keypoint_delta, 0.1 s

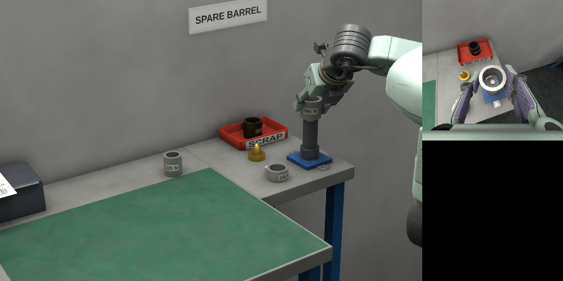R 204 528 1407, -19 70 69, 97 1 26, 45. Base. Camera 668, -1 40 92, 100 3 0

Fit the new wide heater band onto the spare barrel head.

R500510500509501503491501498 B500500500
